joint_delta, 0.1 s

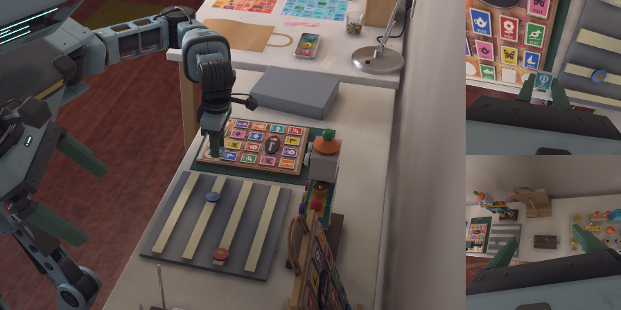R joints -15 142 75 75 118 -73 10, 610 -209 452, 54 36 -76, 50 -87 -5, 110. L joints 100 77 -70 121 88 -95 61, 411 381 68, -1 0 -100, 30 -95 0, 33. Torso joints 387. Base. Camera 1055 -569 951, -42 66 -62, 85 53 -1

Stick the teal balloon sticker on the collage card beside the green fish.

L480587507520515527446494 B500500500
